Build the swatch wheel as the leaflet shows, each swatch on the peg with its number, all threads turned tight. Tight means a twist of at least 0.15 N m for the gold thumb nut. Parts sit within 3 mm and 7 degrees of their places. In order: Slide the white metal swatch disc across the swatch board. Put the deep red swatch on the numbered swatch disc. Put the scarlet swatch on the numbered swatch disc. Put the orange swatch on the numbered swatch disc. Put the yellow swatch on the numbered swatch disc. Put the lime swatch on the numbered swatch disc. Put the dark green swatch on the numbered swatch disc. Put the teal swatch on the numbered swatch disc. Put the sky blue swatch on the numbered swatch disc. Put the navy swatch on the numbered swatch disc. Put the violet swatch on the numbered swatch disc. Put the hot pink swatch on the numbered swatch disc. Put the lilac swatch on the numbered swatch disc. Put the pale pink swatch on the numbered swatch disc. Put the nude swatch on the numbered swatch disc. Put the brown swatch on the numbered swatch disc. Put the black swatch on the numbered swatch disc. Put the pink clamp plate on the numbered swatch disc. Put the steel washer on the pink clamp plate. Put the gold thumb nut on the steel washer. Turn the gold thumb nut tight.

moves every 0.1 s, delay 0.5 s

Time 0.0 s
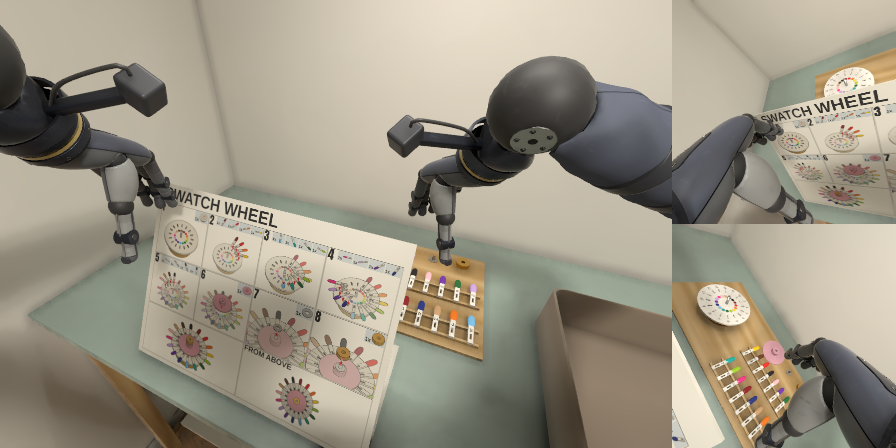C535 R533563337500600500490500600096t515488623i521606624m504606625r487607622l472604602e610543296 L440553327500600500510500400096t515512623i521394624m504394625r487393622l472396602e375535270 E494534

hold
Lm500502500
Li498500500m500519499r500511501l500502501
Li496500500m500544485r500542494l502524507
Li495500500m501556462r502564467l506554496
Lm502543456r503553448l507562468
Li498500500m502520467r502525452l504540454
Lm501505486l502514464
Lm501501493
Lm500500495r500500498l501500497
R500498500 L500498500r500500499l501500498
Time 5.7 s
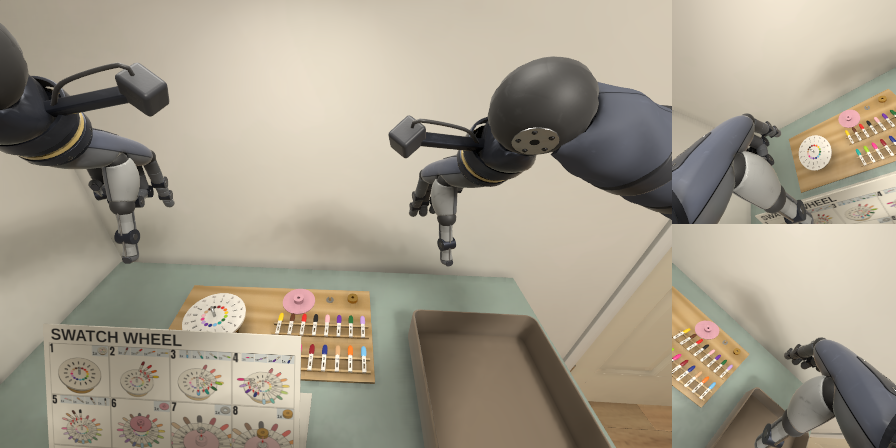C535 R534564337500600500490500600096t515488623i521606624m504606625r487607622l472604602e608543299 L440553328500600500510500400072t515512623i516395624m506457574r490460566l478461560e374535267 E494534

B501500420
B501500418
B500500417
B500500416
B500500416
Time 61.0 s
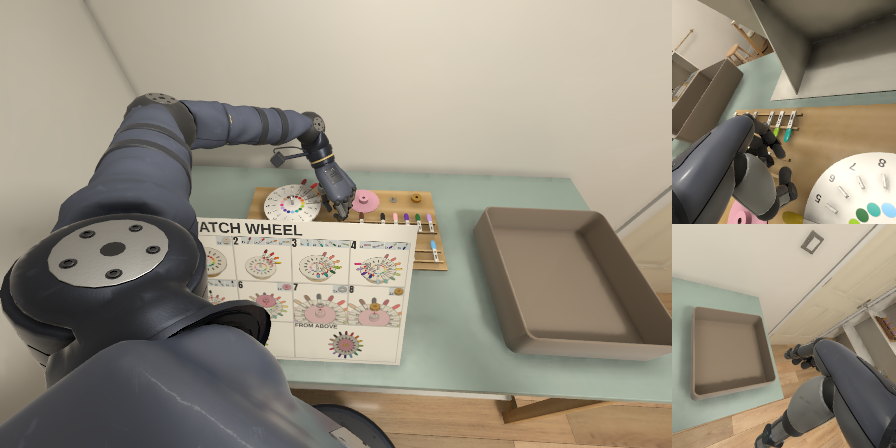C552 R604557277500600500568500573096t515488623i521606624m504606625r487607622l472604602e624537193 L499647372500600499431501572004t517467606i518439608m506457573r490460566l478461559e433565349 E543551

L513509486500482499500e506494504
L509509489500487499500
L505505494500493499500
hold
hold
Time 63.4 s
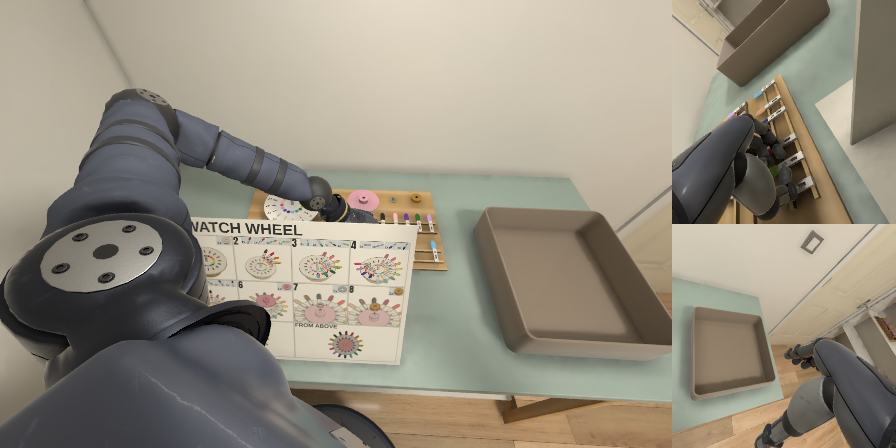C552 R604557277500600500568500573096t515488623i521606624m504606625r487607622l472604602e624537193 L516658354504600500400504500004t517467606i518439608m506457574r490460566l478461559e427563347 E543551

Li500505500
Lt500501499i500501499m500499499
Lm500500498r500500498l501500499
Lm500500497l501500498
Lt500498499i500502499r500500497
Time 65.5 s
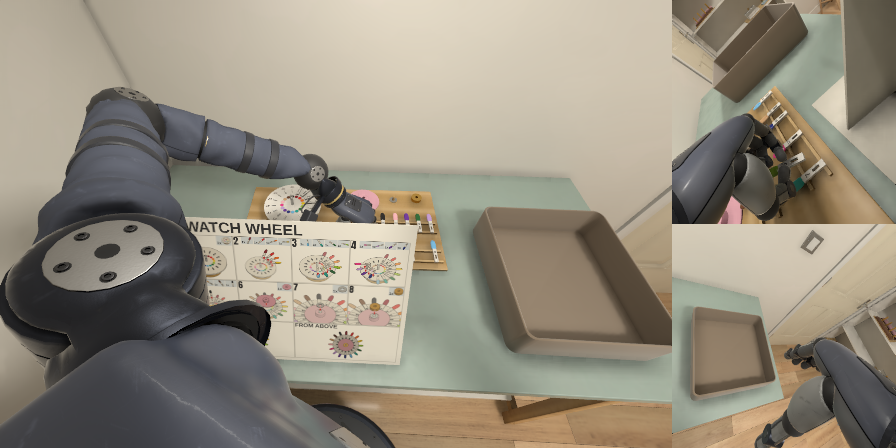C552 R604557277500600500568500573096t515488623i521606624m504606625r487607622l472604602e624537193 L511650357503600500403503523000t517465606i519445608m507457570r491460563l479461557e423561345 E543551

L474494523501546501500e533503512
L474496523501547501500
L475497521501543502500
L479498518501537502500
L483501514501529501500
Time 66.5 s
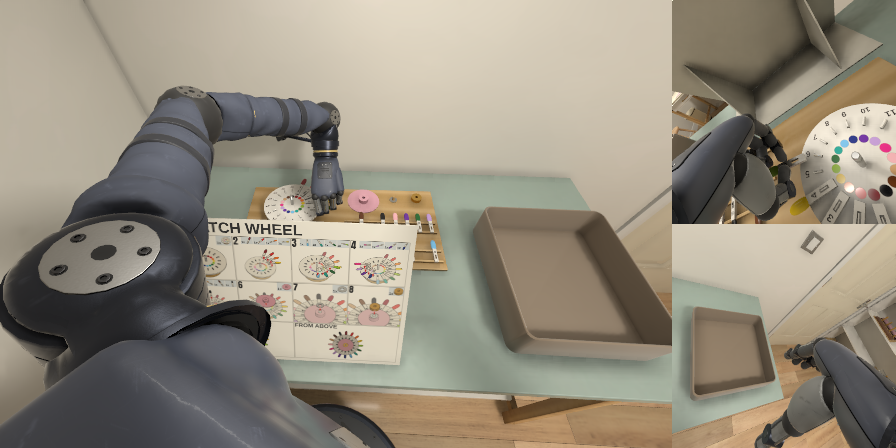C552 R604557277500600500568500573096t515488623i521606624m504606625r487607622l472604602e624537193 L489643376501600498505502600000t517465606i519445608m507457570r491460563l479461557e444564352 E543551

hold
hold
L501501500500499500500
L501502501501497500500
L501502501
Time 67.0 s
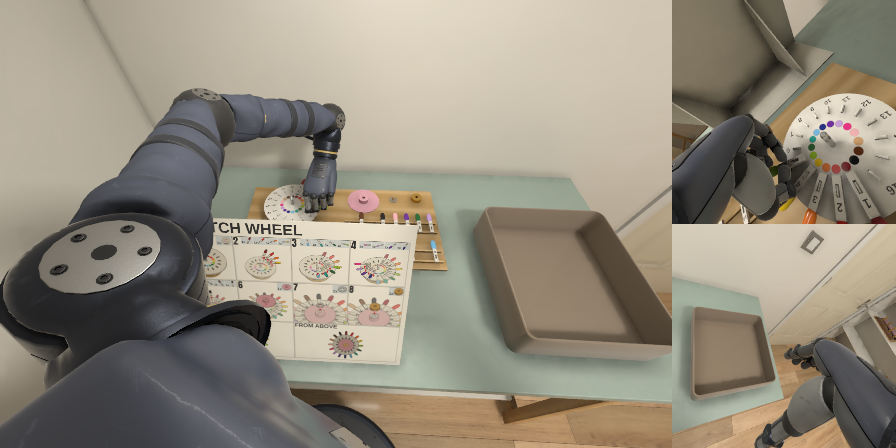C552 R604557277500600500568500573096t515488623i521606624m504606625r487607622l472604602e624537193 L485645379500600498524502597000t517465606i519445608m507457570r491460563l479461557e447565353 E543551

L500502500500499500500
L500502499
L500501498
L500501498
L499501499
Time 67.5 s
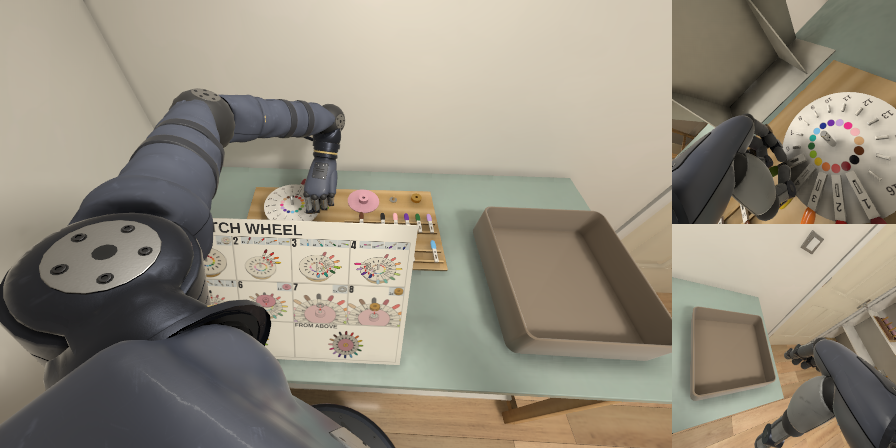C552 R604557277500600500568500573096t515488623i521606624m504606625r487607622l472604602e624537193 L486646380500600499522501597000t517465606i519445608m507457570r491460563l479461557e447565353 E543551

L499501500e502497501
L500501501
L501501502
hold
L499501500
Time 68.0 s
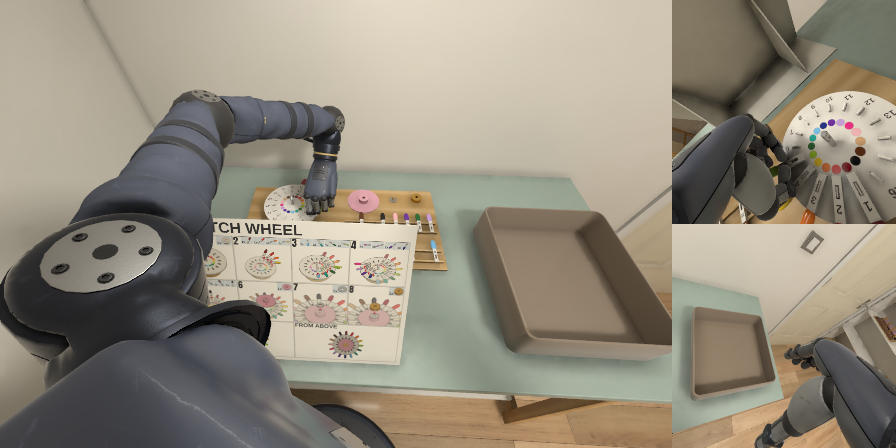C552 R604557277500600500568500573096t515488623i521606624m504606625r487607622l472604602e624537193 L486647379500600499521501598000t517465606i519445608m507457570r491460563l479461557e447566353 E543551

L498501499
L498501499
L498501500
hold
hold
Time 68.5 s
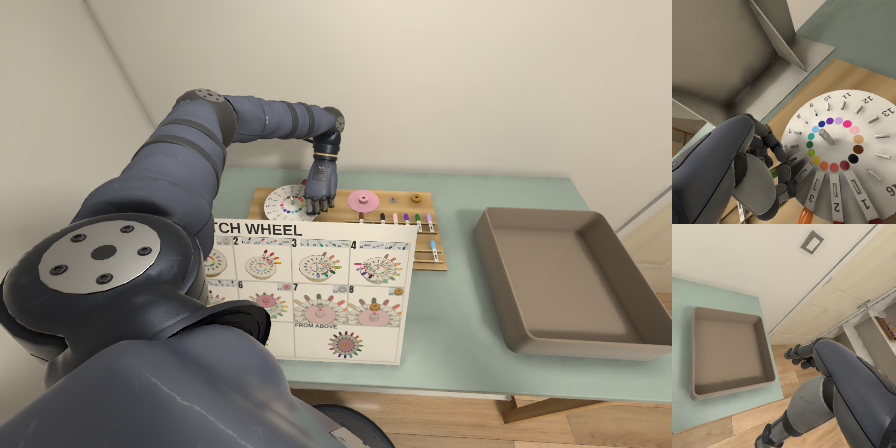C552 R604557277500600500568500573096t515488623i521606624m504606625r487607622l472604602e624537193 L486648380500600499521501598000t517465606i519445608m507457570r491460563l479461557e448565353 E543551

hold
Lt501499500i500501500
Lt500501500i500501500
Lt500502500i500498500
Lt500503500i500497499
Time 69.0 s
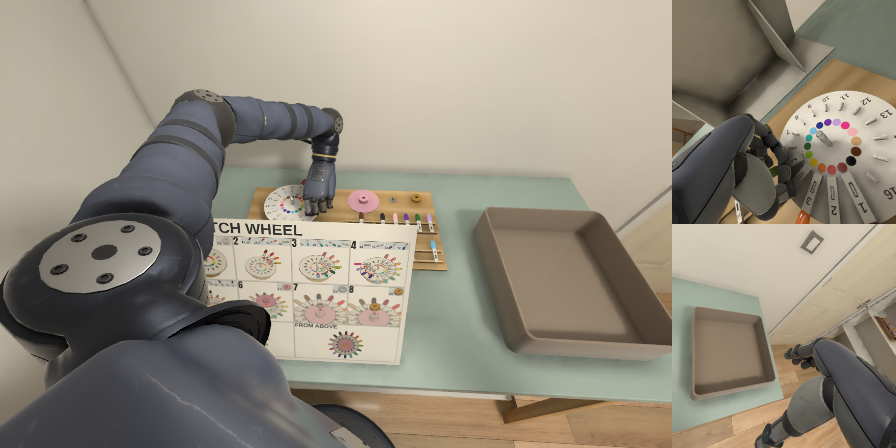C552 R604557277500600500568500573096t515488623i521606624m504606625r487607622l472604602e624537193 L485648379500600499521501598000t517465606i519445608m507457570r491460563l479461557e447566353 E543551

Lt500502500i499495500m500500501r500500501l500500501
Lt500500501m500500502r500500502l500500502
L503496500500498500500t500499500
L507491499500495500500m500500502r500500502
L519490498500487500500m500500502l500500501
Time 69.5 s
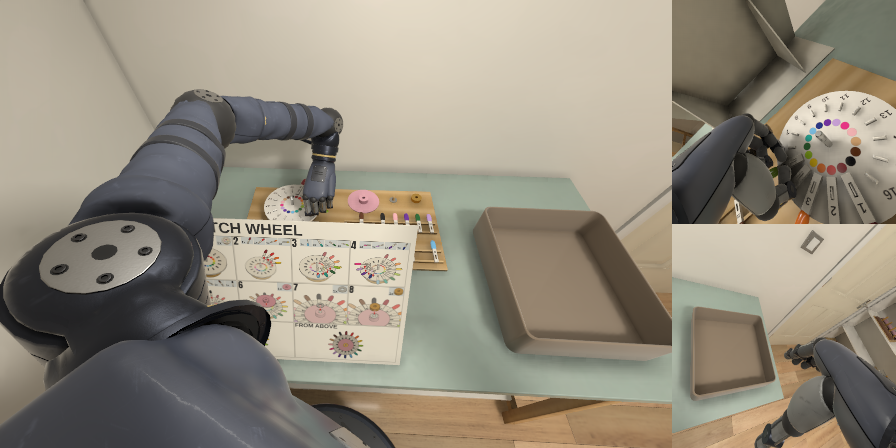C552 R604557277500600500568500573096t515488623i521606624m504606625r487607622l472604602e624537193 L485648379500600499521501598000t517466606i519444608m507457570r491460563l479461557e447566353 E543551

L535495497500475500500
L549501497500464500500m500500502
L559503497500457500500r499500501e512506501
L564505496500454499500e508504500
L565505495500453499500e505504500
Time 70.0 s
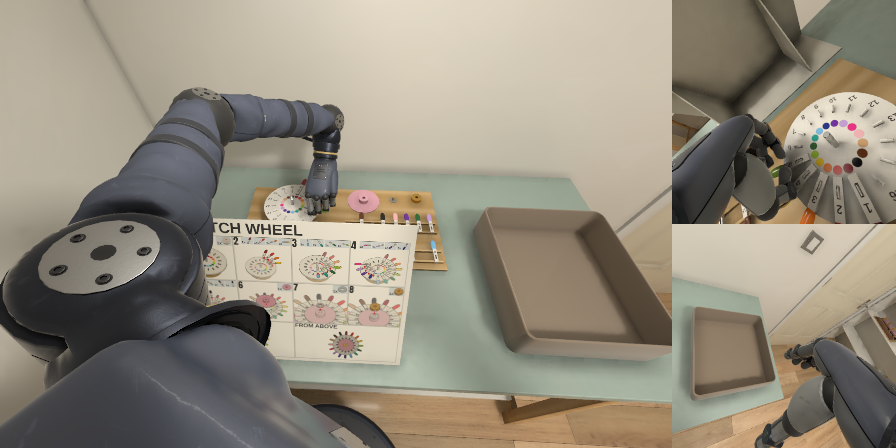C552 R604557277500600500568500573096t515488623i521606624m504606625r487607622l472604602e624537193 L486646379500600500518501598003t517466606i518440608m507457572r491460565l479461558e447565353 E543551

L564506495500452499500e504503500
L564507495500452498500e505500500
L560507496501455498500e513497502
L554508496501461499500e521493502
L543508496501469498500
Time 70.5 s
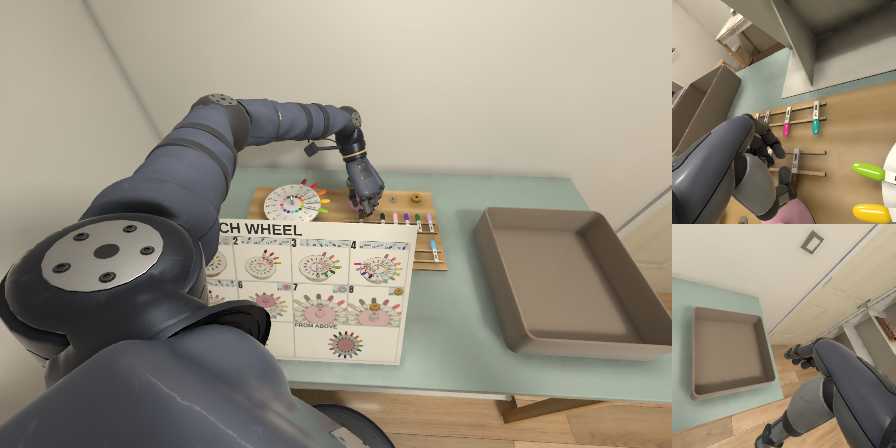C552 R604557277500600500568500573096t515488623i521606624m504606625r487607622l472604602e624537193 L517647377499600499444500583003t517466606i518440608m507457574r490460566l478461559e453568353 E543551

L528509497501479498500
L515508499501488499500
hold
hold
L499500500
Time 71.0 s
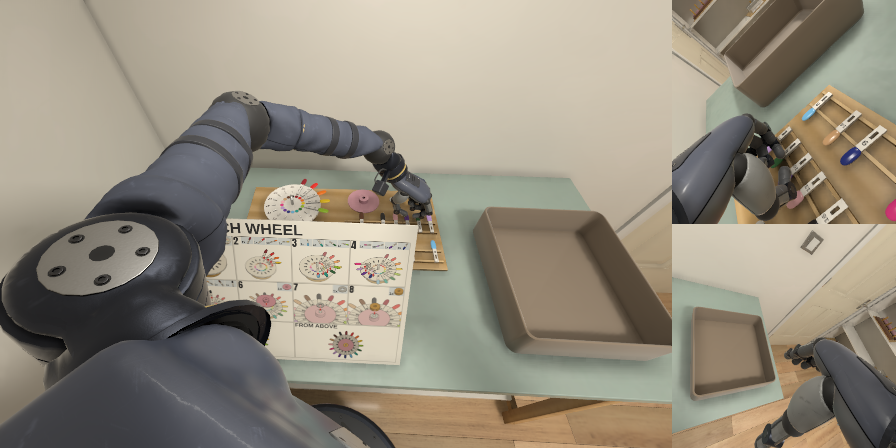C552 R604557277500600500568500573096t515488623i521606624m504606625r487607622l472604602e624537193 L550651375501600499401501515003t517466606i518440608m507457574r490460566l478461559e461567353 E543551

hold
L500504500
L500510500500499500500
L499512500
L500509500
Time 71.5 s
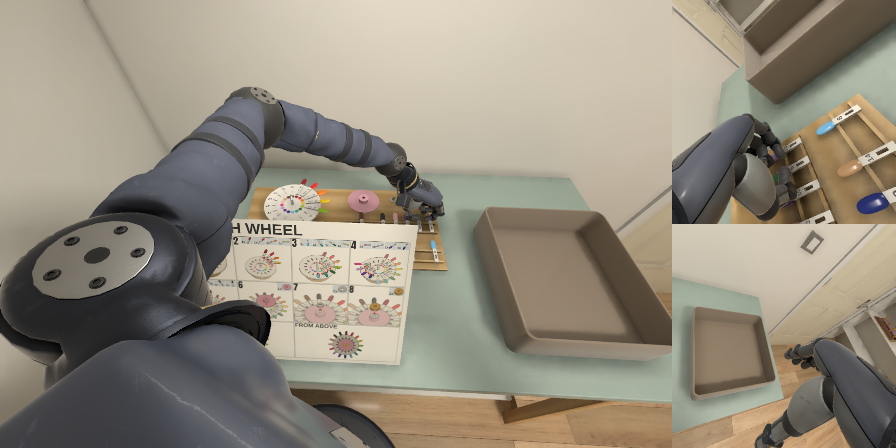C552 R604557277500600500568500573096t515488623i521606624m504606625r487607622l472604602e624537193 L556653374502600500400502500003t517466606i518440608m507457574r490460566l478461559e467565353 E543551

L500505500
hold
hold
Lt501497500i501504500
Lt501496500i501505500
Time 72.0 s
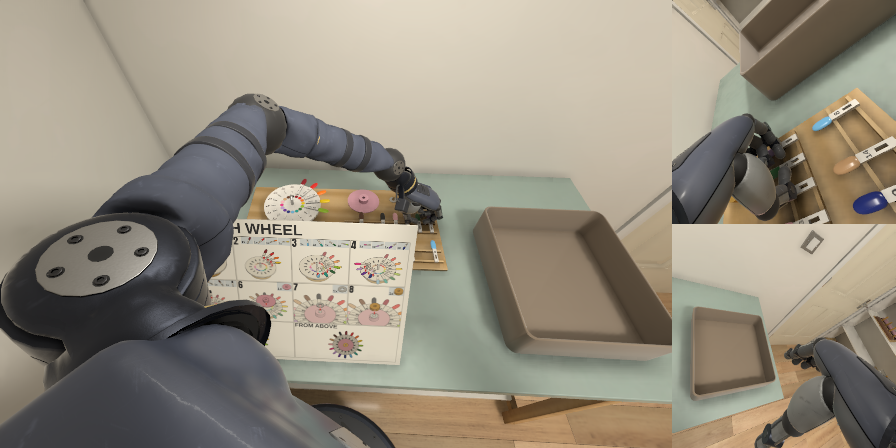C552 R604557277500600500568500573096t515488623i521606624m504606625r487607622l472604602e624537193 L555657374502600500400502499003t517466606i518440608m507457574r490460566l478461559e467567353 E543551

L500500500
Li500505500
Lt500501499i500501499
Li500501499m500500498r500500498l501500499
Lt500499499i500502499m500500497r500500497l501500498
hold
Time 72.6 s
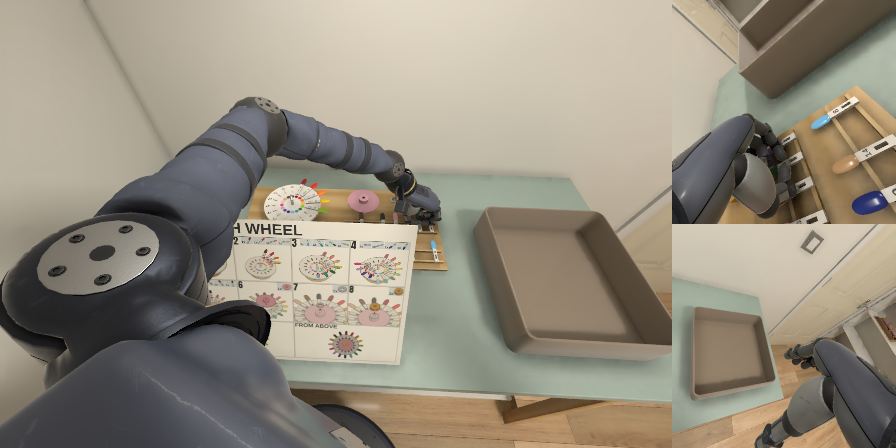C552 R604557277500600500568500573096t515488623i521606624m504606625r487607622l472604602e624537193 L555658375502600500400502499000t518463606i519443608m507457574r490460566l478461559e467569353 E543551

Lm500500498l500500498
Lr500499499
L500499500m500500499
L500493500
L499488500
L496488500500503499500
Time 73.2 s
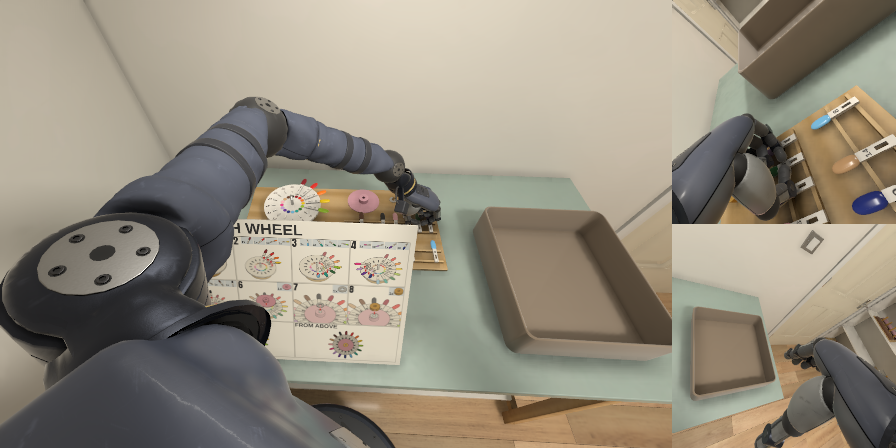C552 R604557277500600500568500573096t515488623i521606624m504606625r487607622l472604602e624537193 L555658375502600500400502499000t518465606i519445608m507457572r490460564l479461557e467569353 E543551

L492491500500507500500
L488492500500510500500
L486493500500512500500
L483493500500515500500
L479493500500518500500e489502500
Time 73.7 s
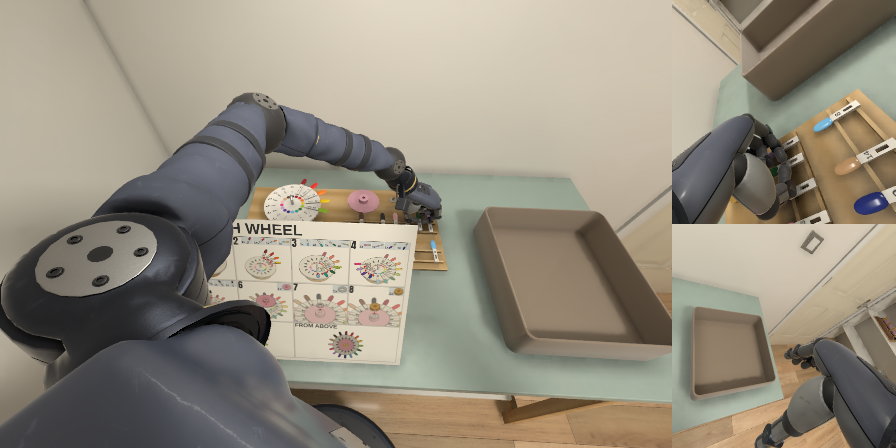C552 R604557277500600500568500573096t515488623i521606624m504606625r487607622l472604602e624537193 L555656374502600500400502499000t518465606i519445608m507457571r490459563l478460556e467567353 E543551

L475493500500522500500e491501500
L471493500500525500500
L465494499499530501500
L459494499499536501500
L454493499500541501500e499497500
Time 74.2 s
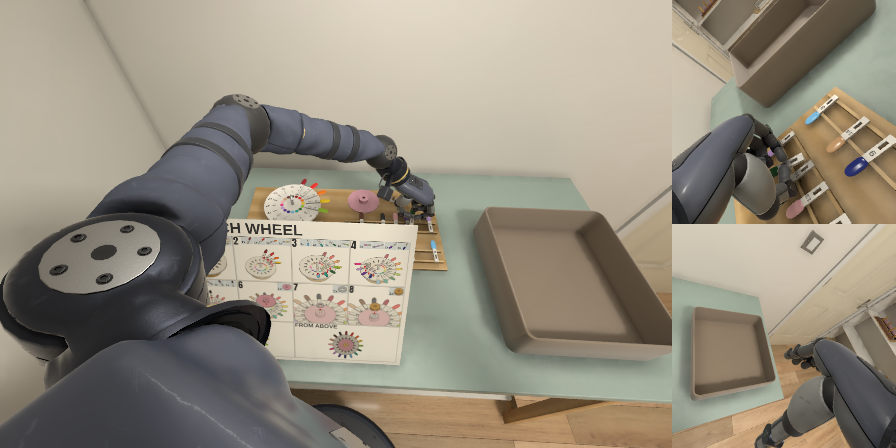C552 R604557277500600500568500573096t515488623i521606624m504606625r487607622l472604602e624537193 L550651374502600500401502517000t518465606i519445608m507457571r490459563l478461556e460568353 E543551

L448494499500545501500e501494501
L445494499500548501500e501494502
L445495499500549501500e497493501
L445496499500548502500e493492501
L447497500500546502500e488491500
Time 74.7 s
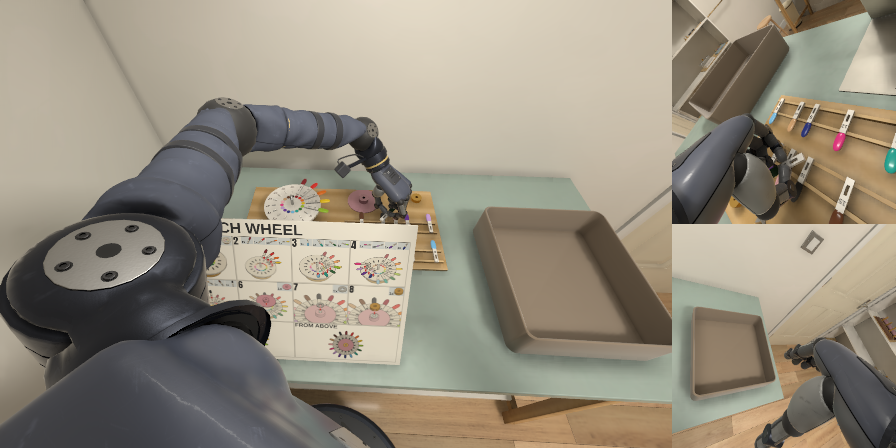C552 R604557277500600500568500573096t515488623i521606624m504606625r487607622l472604602e624537193 L531647374502600499426502567000t518465606i519445608m507457571r490459563l478461556e455569353 E543551

L454499500500540501500e485491499
L463501499501534501500
L473504499501524501500
L483506500500515501500
L492505500500507501500
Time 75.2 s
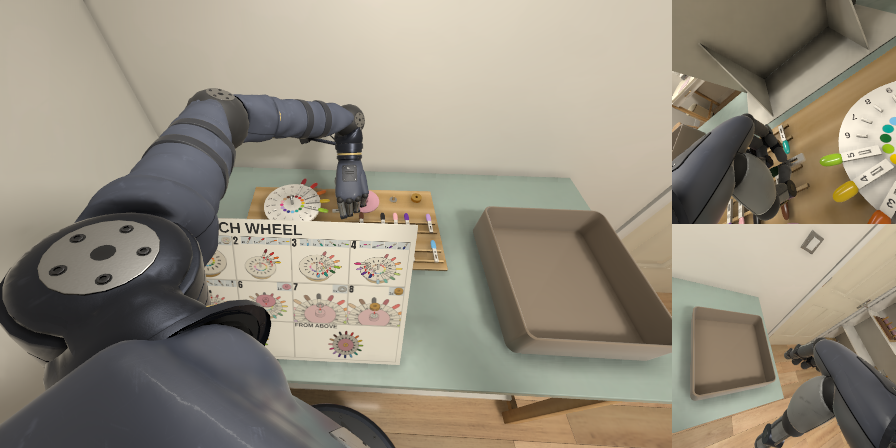C552 R604557277500600500568500573096t515488623i521606624m504606625r487607622l472604602e624537193 L504644374501600499497501600000t518465606i519445608m507457571r490459563l478461556e452565353 E543551

hold
hold
L500499500500500501500
hold
hold
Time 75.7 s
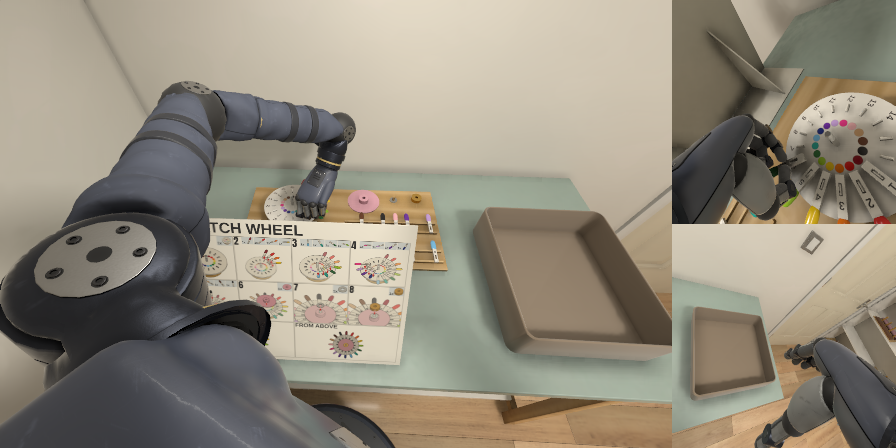C552 R604557277500600500568500573096t515488623i521606624m504606625r487607622l472604602e624537193 L483645374500600499558501581000t518465606i519445608m507457571r490459563l478461556e444563353 E543551

L501502501501499500500
L502504501
L502504500500499499500i500502498
L501502500
L499501500
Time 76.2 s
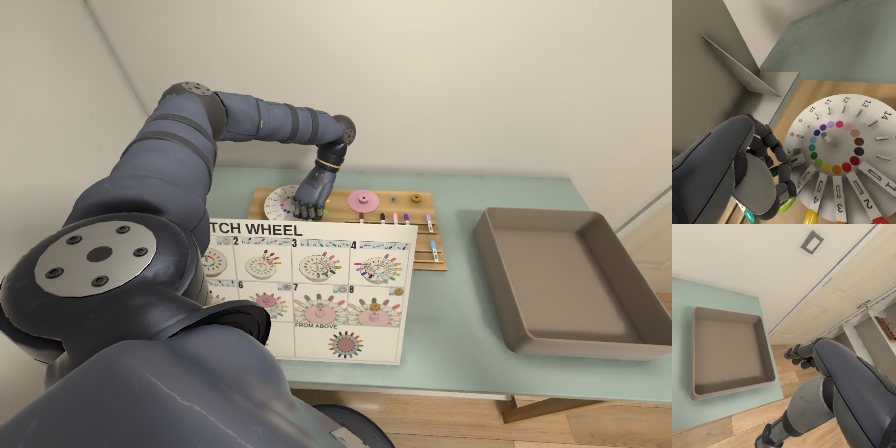C552 R604557277500600500568500573096t515488623i521606624m504606625r487607622l472604602e624537193 L482645374499600499559502580000t518465606i519445608m507457571r490459563l478461556e444563353 E543551

L499501499
L499501498
L499501498
L500501500
L500501501
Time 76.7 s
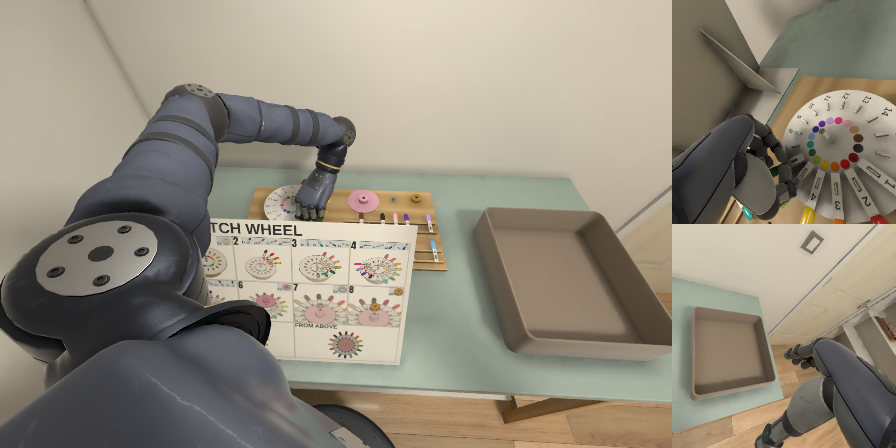C552 R604557277500600500568500573096t515488623i521606624m504606625r487607622l472604602e624537193 L483647374500600499558501581000t518465606i519445608m507457571r490459563l478461556e445563353 E543551

L501501501
L501501501
L500501501
L499501500
L498501501
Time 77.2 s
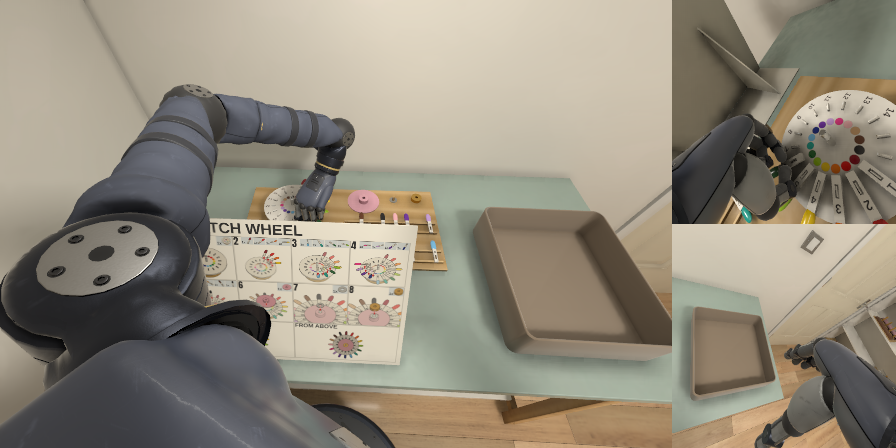C552 R604557277500600500568500573096t515488623i521606624m504606625r487607622l472604602e624537193 L482648373500600499558501581000t517465606i519445607m507457571r490459563l478461556e445564352 E543551

L498501501
hold
hold
Li500501500
Lt500499500
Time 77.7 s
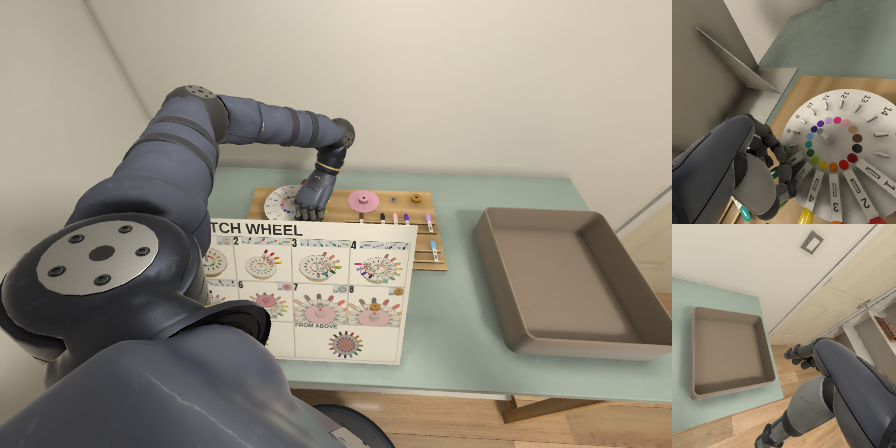C552 R604557277500600500568500573096t515488623i521606624m504606625r487607622l472604602e624537193 L482648374500600499558500581000t518465606i519445607m507457571r490459563l478461556e445564353 E543551

Lt500501500i500499500
Lt500503500i500498500
Li500497499
Lt500501500i499496500m500500501r500500501l500500501
L500499500m500500502r500500502l500500502
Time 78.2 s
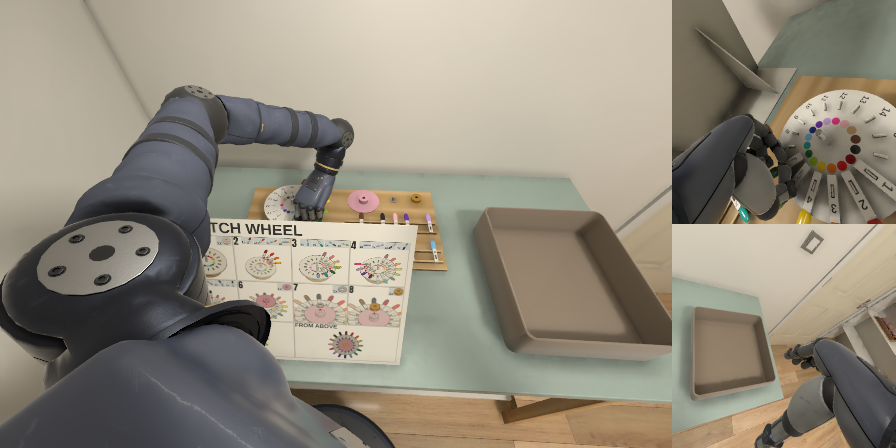C552 R604557277500600500568500573096t515488623i521606624m504606625r487607622l472604602e624537193 L482648374500600499558500581000t517465606i519445607m507457571r490459563l478461556e445564352 E543551

L501492499500498500500
L503485498500493500500
L507487494500482501500m499500501r500501501l501500501
L512492490500470501500m499500502e493497499
L517498487500460501500r500500501e488499497
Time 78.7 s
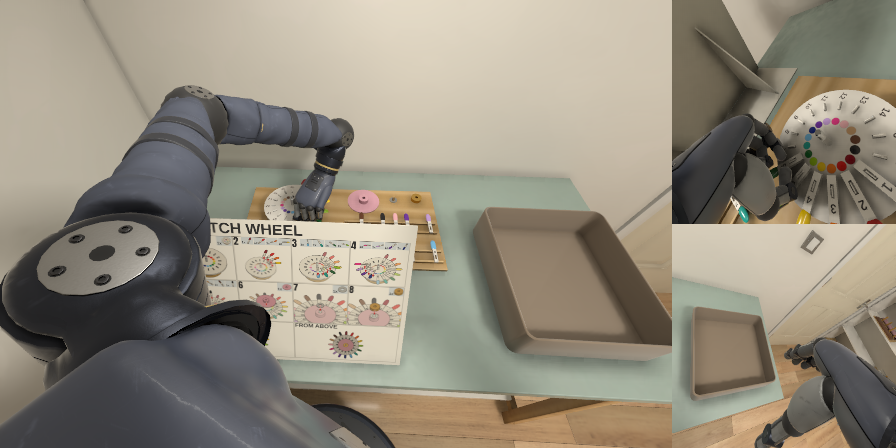C552 R604557277500600500568500573096t515488623i521606624m504606625r487607622l472604602e624537193 L482648374500600499558501581002t517467606i519442607m507457571r490459563l478461557e445564352 E543551

L519501486500454500500r500500501l500500501e483501496
L520504485500451500500e475501492
L520505484499450500500e471500490
L520507484499450500500e470498489
L520508484499450500500e470495488
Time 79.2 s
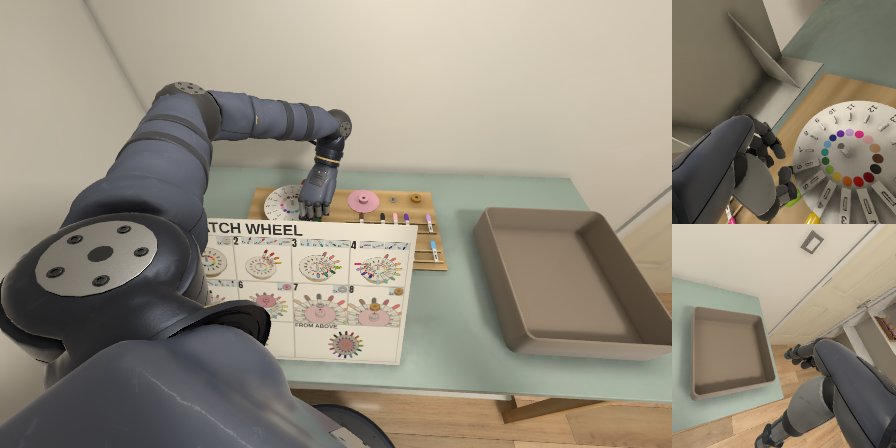C552 R604557277500600500568500573096t515488623i521606624m504606625r487607622l472604602e624537193 L485643372499600500534501594003t517466606i518440608m506457573r490460565l479461559e442562352 E543551

L520509484499450499500
L519510485500451499500
L516510486500457500500
L514509488500464499500e494495497
L512510492500474498500e501495501
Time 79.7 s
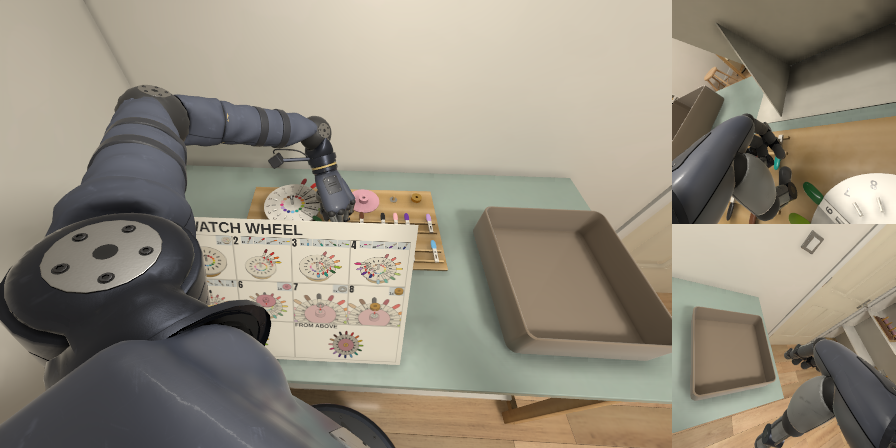C552 R604557277500600500568500573096t515488623i521606624m504606625r487607622l472604602e624537193 L496645363498600498446501584003t517467606i518440608m506457574r490460566l478461560e430562348 E543551

L508510495500484498500
L504507496500492499500
L501502498
hold
hold
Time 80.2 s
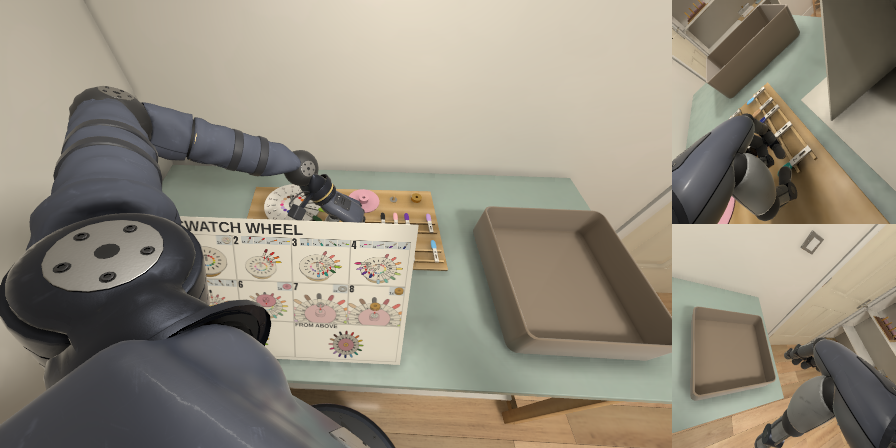C552 R604557277500600500568500573096t515488623i521606624m504606625r487607622l472604602e624537193 L506650356500600496401500515003t517467606i518440608m506457574r490460566l478461560e420559344 E543551

L500506500500499501500
L499511500
L500511500
L500507500
L499504500
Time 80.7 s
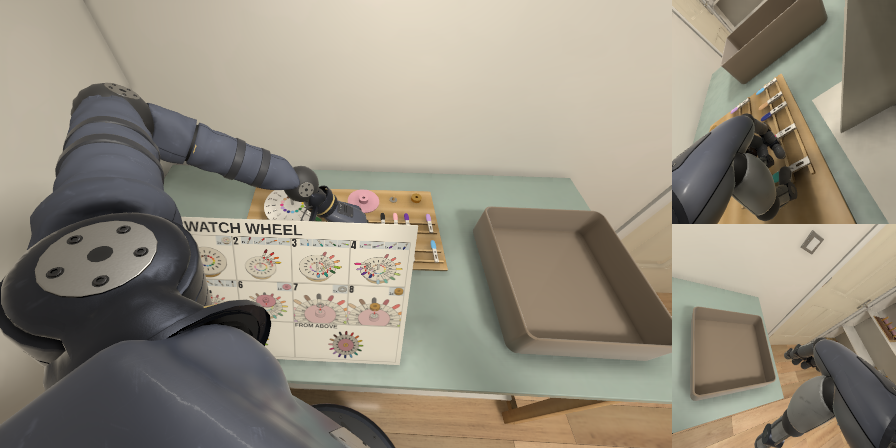C552 R604557277500600500568500573096t515488623i521606624m504606625r487607622l472604602e624537193 L508653354502600496400502500003t517467606i518440608m506457574r490460566l478461560e421559344 E543551

hold
hold
L501499500
hold
Lt500496500i500504500
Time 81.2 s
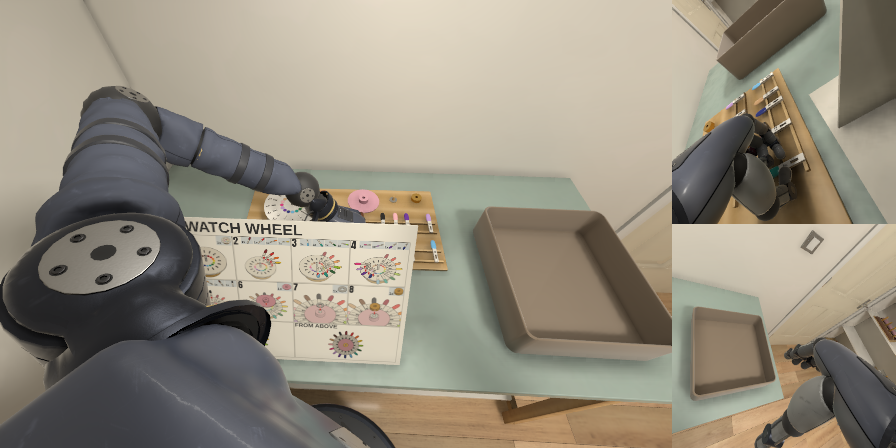C552 R604557277500600500568500573096t515488623i521606624m504606625r487607622l472604602e624537193 L508657354501600496400501499003t517467606i518440608m506457574r490460566l478461560e422561345 E543551

Lt500495500
Li500505500
Li500505500
Lt500502499i500501499
Lm500500498r500500498l500500498
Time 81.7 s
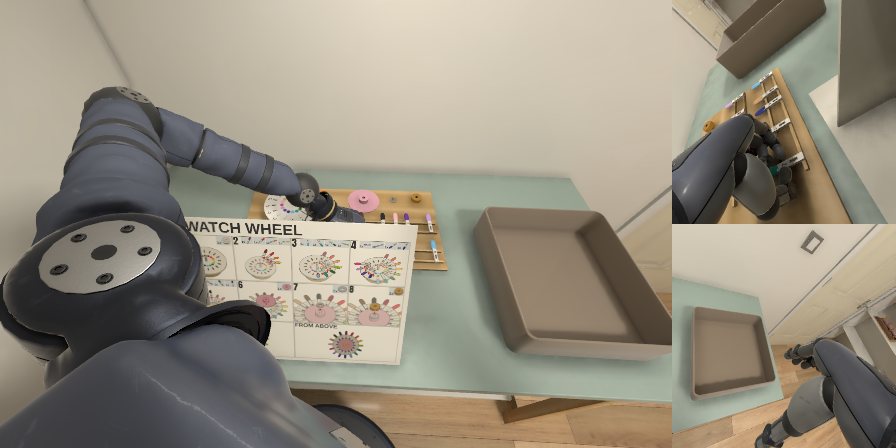C552 R604557277500600500568500573096t515488623i521606624m504606625r487607622l472604602e624537193 L508658354501600496400501499003t517467606i518440608m506457574r490460566l478461560e422561345 E543551

Lt501499498i501502498r500500497
Lt500499500m500500497l501500498
Li500502500r500499498l501500498
hold
L500498500m500500499
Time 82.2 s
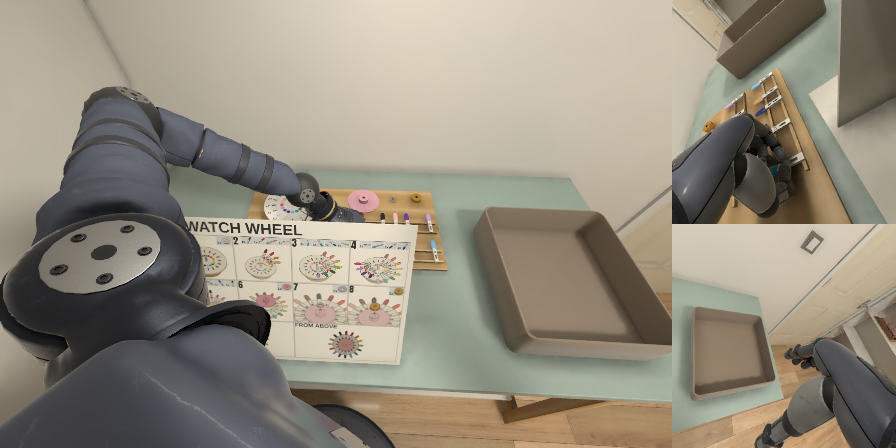C552 R604557277500600500568500573096t515488623i521606624m504606625r487607622l472604602e624537193 L508658354501600496400501499000t517464606i518444608m506457574r490460566l478461560e422561345 E543551

L500493500
L499489500501501500500
L498489500501504500500t501498499
L497491501500507500500
L496493502499509500500
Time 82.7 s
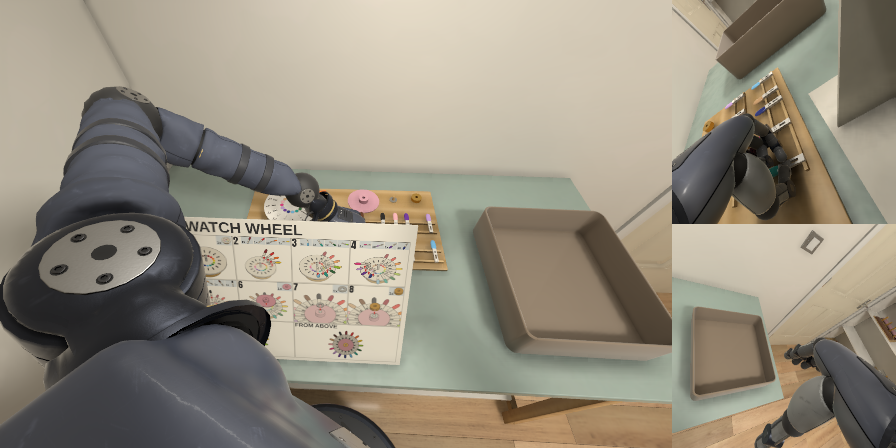C552 R604557277500600500568500573096t515488623i521606624m504606625r487607622l472604602e624537193 L508658354501600496400501499000t517464606i519445608m506457571r490459563l479461557e422561345 E543551

L495494503499512500500
L494494503500516500500
L493493504500518500500
L491494505500521500500
L490494505500526500500
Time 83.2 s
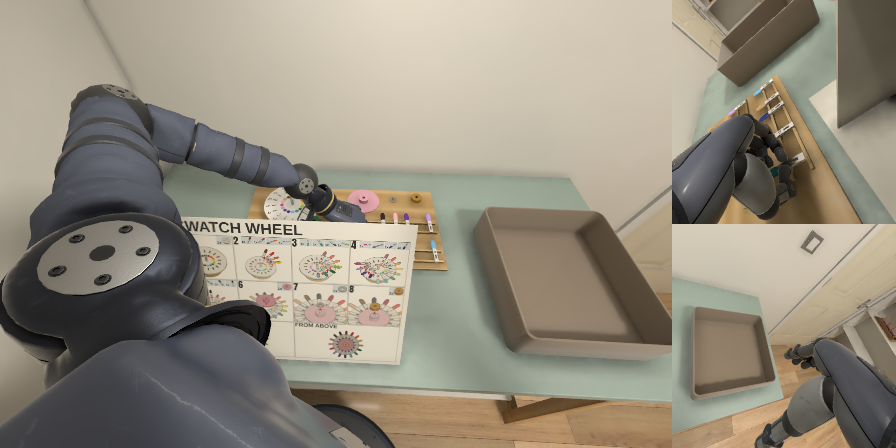C552 R604557277500600500568500573096t515488623i521606624m504606625r487607622l472604602e624537193 L507653355501600496400501506000t518465607i519445608m506457570r490459563l479461556e420559344 E543551

L488494506500531501500e515501508
L486494508500536501500e518500509
L484494509500542500500e522501510
L481494509500546500500
L480494510500548501500
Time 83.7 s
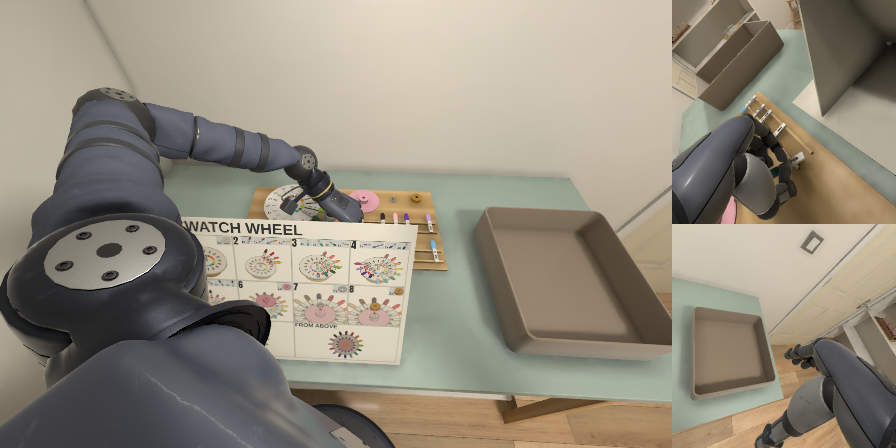C552 R604557277500600500568500573096t515488623i521606624m504606625r487607622l472604602e624537193 L503649357500600496406502535000t518465607i519445608m506457570r490459563l479461556e420561344 E543551

L480495510500549501500
L480496511501549501500e524498508
L480497511501549502500e520495506
L481497510501548502500e514495504
L481498509501546501500e508494503
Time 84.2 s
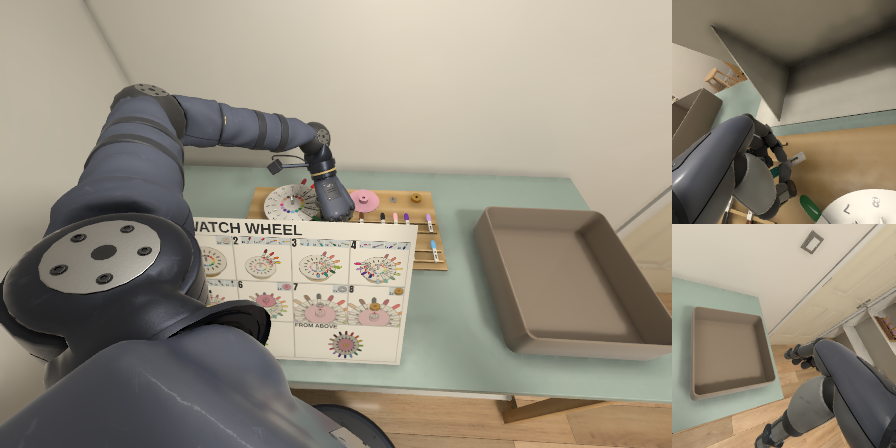C552 R604557277500600500568500573096t515488623i521606624m504606625r487607622l472604602e624537193 L494646361498600497462502593000t518464607i519445608m506457570r490459563l479461556e430562348 E543551

L483500509501541501500
L486501507501534501500
L490504505501524501500
L494506504501515500500
L497505502500508500500
